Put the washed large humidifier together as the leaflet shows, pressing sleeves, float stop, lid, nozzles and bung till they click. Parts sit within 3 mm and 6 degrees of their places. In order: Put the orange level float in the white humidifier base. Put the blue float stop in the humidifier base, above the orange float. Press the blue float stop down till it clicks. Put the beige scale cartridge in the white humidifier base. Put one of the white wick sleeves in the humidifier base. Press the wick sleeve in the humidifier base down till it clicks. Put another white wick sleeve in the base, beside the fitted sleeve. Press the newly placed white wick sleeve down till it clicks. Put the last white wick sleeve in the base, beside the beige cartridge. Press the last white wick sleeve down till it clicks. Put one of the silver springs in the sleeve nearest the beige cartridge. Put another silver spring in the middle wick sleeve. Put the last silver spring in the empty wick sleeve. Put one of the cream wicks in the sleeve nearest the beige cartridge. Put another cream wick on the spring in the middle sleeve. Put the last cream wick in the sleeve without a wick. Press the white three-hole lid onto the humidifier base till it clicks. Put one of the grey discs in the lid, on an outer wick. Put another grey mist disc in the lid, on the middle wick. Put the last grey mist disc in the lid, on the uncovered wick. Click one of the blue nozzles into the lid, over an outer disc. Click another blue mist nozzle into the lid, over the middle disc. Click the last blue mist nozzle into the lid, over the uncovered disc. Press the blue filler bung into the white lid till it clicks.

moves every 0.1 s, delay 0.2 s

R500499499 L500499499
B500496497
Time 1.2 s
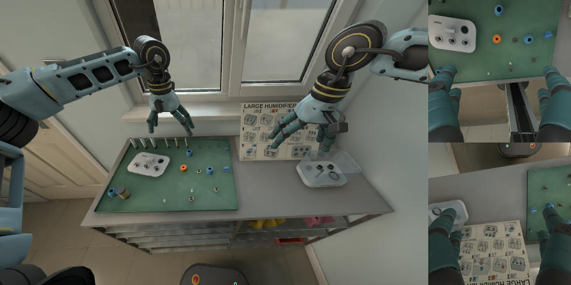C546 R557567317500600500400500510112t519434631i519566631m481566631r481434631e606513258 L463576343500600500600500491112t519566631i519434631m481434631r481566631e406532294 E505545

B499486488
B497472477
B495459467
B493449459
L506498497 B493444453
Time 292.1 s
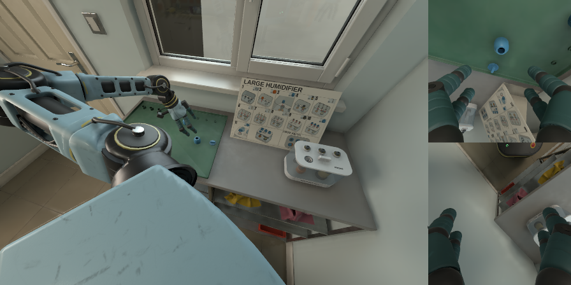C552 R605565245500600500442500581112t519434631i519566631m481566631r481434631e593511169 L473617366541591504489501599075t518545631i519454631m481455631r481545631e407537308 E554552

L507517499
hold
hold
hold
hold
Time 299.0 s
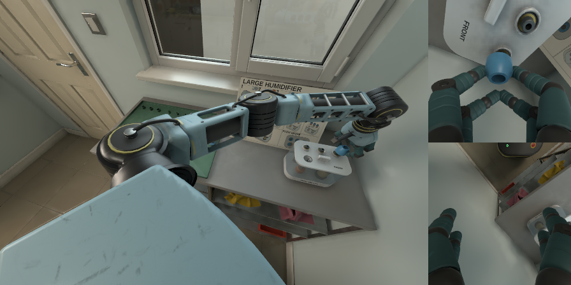C552 R604565244500600500442500581112t519434631i519566631m481566631r481434631e592511169 L623604326539592510475500597027t518520630i519477631m481495625r481505626e524557317 E554552

hold
hold
hold
L497499501
L496499502
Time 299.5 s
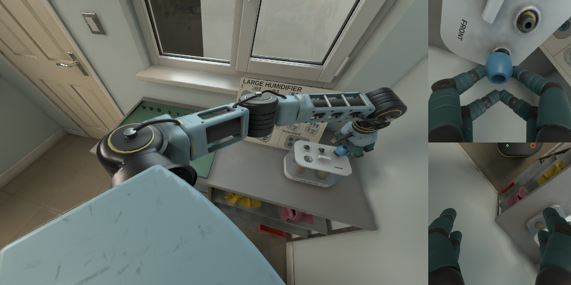C552 R604565244500600500442500581112t519434631i519566631m481566631r481434631e592511169 L623604326539591510475500597027t518520630i519477631m481495625r481505626e525557317 E554552

hold
hold
L497499500
Li501540478
hold
Li501541477r500480487
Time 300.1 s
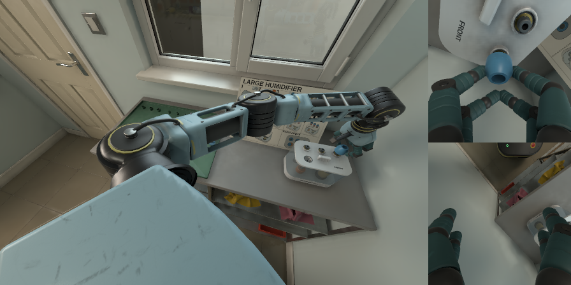C552 R604565244500600500442500581112t519434631i519566631m481566631r481434631e592511169 L623604326539591510475500597027t518520630i519477631m481495625r481505626e524557318 E554552

L498501500t500472487i501544474m500522485r500477485
L499503500i501544473m500523484r500477484
L500505500i501544473
L500506501i501544473
L499506501
L498507501
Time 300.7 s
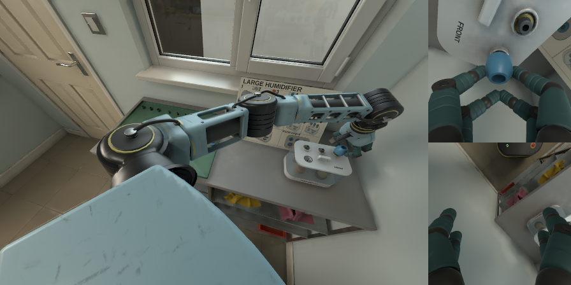C552 R604564244500600500442500581112t519434631i519566631m481566631r481434631e592511169 L623605327539591510475500597027t518520630i519477631m481495625r481505626e524557317 E554552

L498507500
L498507500
L498507499
L498507499
L498506499
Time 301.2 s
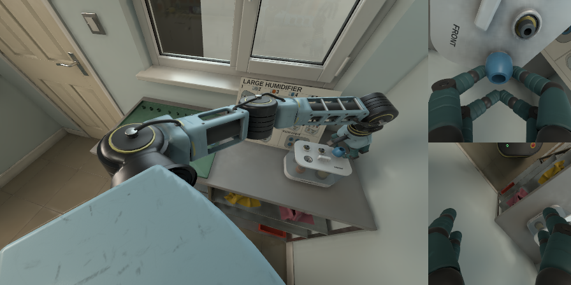C552 R604564244500600500442500581112t519434631i519566631m481566631r481434631e592511169 L623608327539591510475500597027t518520630i519477631m481495625r481505626e525559316 E554552

L498506500
L498506500
L498508500
L498510500
L498512500
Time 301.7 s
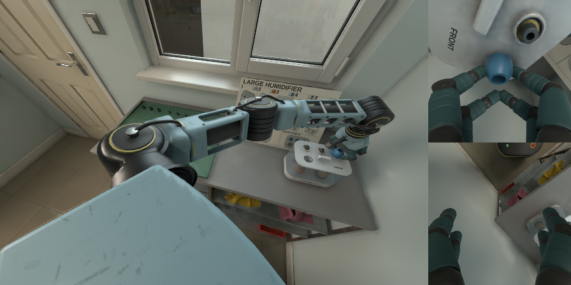C552 R604564245500600500442500581112t519434631i519566631m481566631r481434631e592511169 L624610327539591510475500597027t518521630i519477631m481495625r481505626e525560316 E554552

L497514500
L497516500t501470486i500543475
L498500501
hold
hold
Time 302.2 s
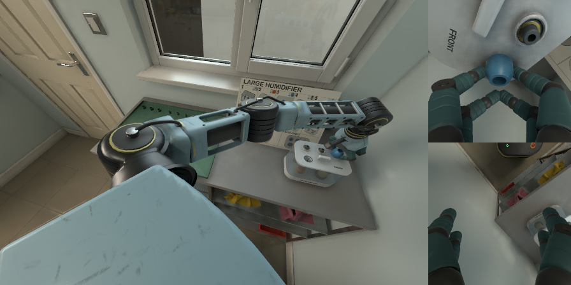C552 R605565245500600500442500581112t519434631i519566631m481566631r481434631e593511170 L624611327540591510475500597027t518521630i519478630m481495625r481505626e526560316 E554552

L498501500
hold
hold
L497500499t500483493i500527489m500513492r500487492
L497498499t500498499i500503499m500501499r500499499
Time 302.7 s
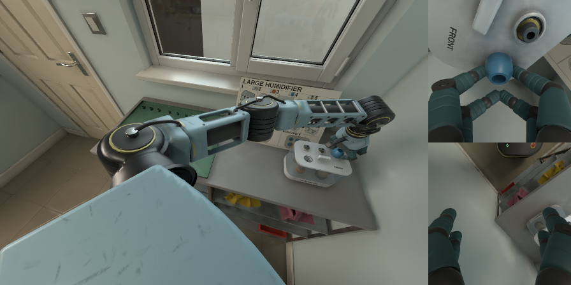C552 R604564245500600500442500581112t519434631i519566631m481566631r481434631e592511169 L624610327539591510475500597027t519521630i519477631m481495625r481505626e525559316 E554552

L497497500t500502500i500498500m500498500r500502500
L497497500t500503500i500496500m500496500r500503500
L497496500t500509500i500492500m500486502r500514502
L497495499t500522500i500479499m500472504r500528504
L498486500t500515501i500485500m500473505r500528505
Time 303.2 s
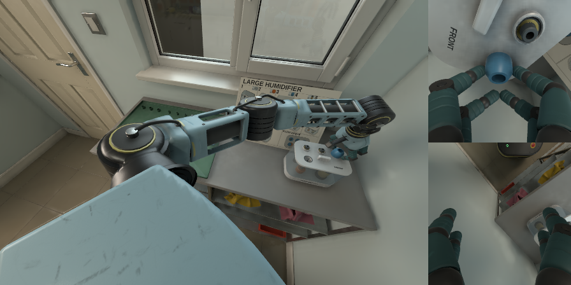C552 R604564244500600500442500581112t519434631i519566631m481566631r481434631e592511169 L623610327539591510475500597034t518524630i519474631m481492626r481508626e525559316 E554552

L497476501i500492500m500479503r500520503
L489468504r500511501
L479467508500499500500m500494500
L462475514500498501500m500497500r500503500
L448486520499497502500r500502500
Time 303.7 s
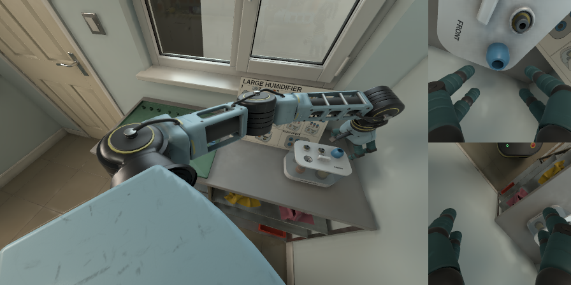C552 R604565244499600500442500581112t519434631i519566631m481566631r481434631e592511169 L622602327539591510475500597066t518541631i519459631m481462631r481538631e524557318 E554552

L438495525499496502500
L434499527499496502500
L433500527499496503500
L432501527498496503500
L433501527498496503500
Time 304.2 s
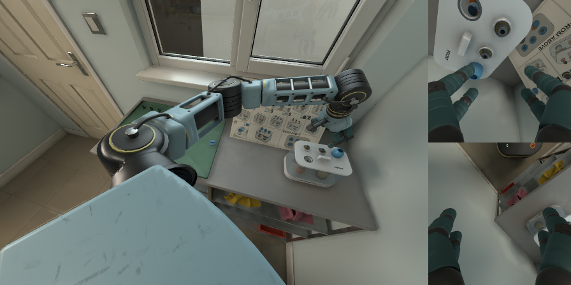C552 R604564244499600500442500581112t519434631i519566631m481566631r481434631e592511168 L601597336538592512470499595065t518541631i519459631m481460631r481540631e507558335 E554552

L433501527498496503500
L433501527499496503500
L433500527499496503500
L433501526499496503500
L433500526499495503500
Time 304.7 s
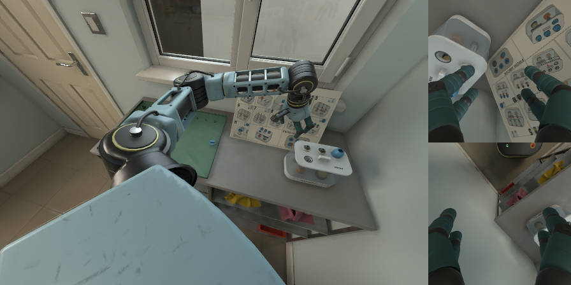C552 R604564244499600500442500581112t519434631i519566631m481566631r481434631e592511169 L573597348535593513465500594065t518541631i519459631m481460631r481540631e482560346 E554552

L433501526498495503500
L433500526498495503500
L433500527498496503500
L433500527499496503500
L434500527499496503500
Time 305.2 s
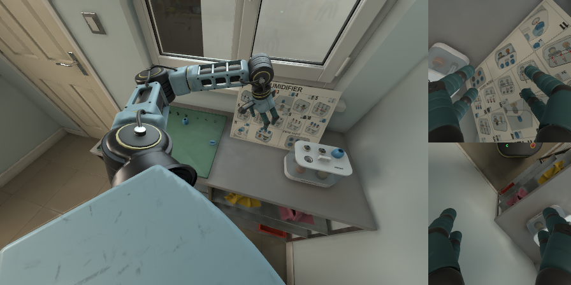C552 R604564245499600500442500581112t519434631i519566631m481566631r481434631e593511169 L546597359531594514458500591065t518541631i519459631m481460631r481540631e456556347 E554552

L434500526499496503500
L434500525499496503500
L434500526499495503500
L434499526499495503500
L434499526499495502500e469483474
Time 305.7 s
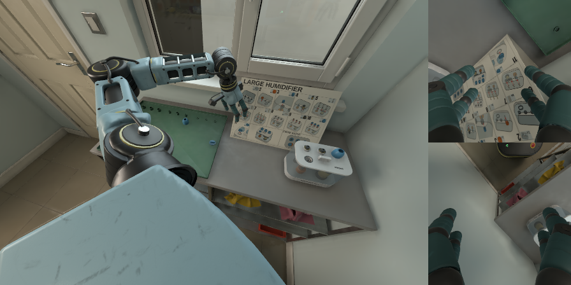C552 R605564245500600500442500581112t519434631i519566631m481566631r481434631e593511169 L519598371528595514453500588065t518541631i519459631m481460631r481540631e433548339 E554552

L434499526499496502500
L435499526499496502500
L434500526499495502500
L435501526499495502500
L435505526499495502500
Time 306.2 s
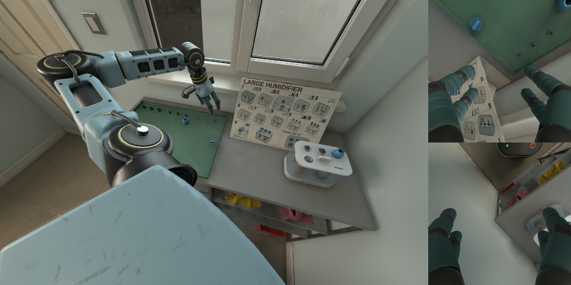C552 R605565245500600500442500581112t519434631i519566631m481566631r481434631e593511169 L492598382524596514448501585065t518541631i519459631m481460631r481540631e420540328 E554552

L437510526499496503500
L442520527499496503500e497503497
L449531527500496502500
L461544526
L473553522
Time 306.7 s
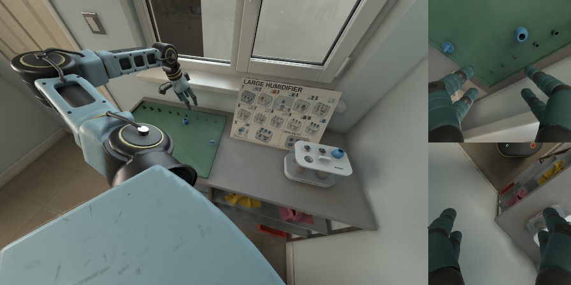C552 R605565245500600500442500581112t519434631i519566631m481566631r481434631e593511169 L466603394521597514443501582065t518541631i519459631m481460631r481540631e415537322 E554552

L486555517
L496551512
L502540507
L504529504501500501500
L503517501
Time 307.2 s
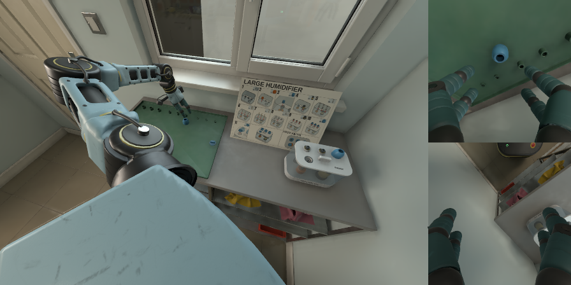C552 R605565245500600500442500581112t519434631i519566631m481566631r481434631e593511169 L457624402521597514441501581065t518541631i519459631m481460631r481540631e419542327 E554552

L502508499
hold
hold
hold
hold
hold
